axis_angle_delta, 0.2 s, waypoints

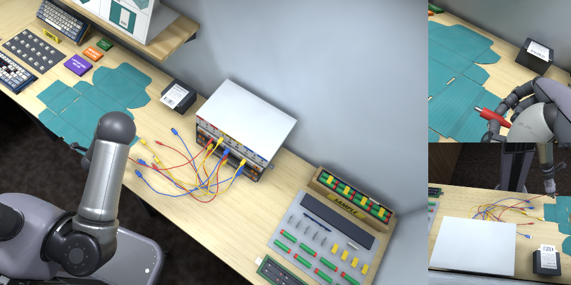R 417 87 103, 13 45 -89, 96 -28 0, 1, tips 15 28 90, 16 47 91, 6 38 53, -8 36 47. Base. Camera 81 -424 1130, 44 12 -89, 36 -93 5

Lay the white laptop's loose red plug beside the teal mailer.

position: 6.2 1.8 1.5; rotation: 0.36 -0.26 0.89 1.4; gripper: 0.0; thumb: 0.1 0.5 -0.2; index: 0.1 -0.6 -0.3; middle: 0.0 0.0 0.0; ring: 0.0 0.0 0.0
base: 0.0 0.0 0.0
